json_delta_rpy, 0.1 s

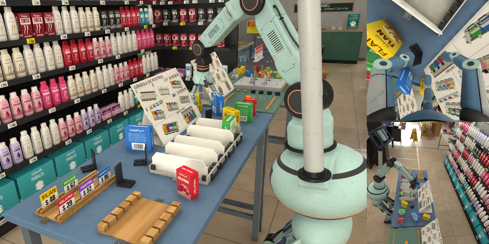R 477 -192 153, 10 -14 -99, 98 16 7, 65, tips 0 -40 147, 35 20 146, -35 20 147. Base. Camera -196 1046 565, 50 -79 -35, -85 -53 -3

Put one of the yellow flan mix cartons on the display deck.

{"arm": {"grip": 0.46}, "base": {"forward": 1.4, "left": -11.3, "turn_left": 0.0}}
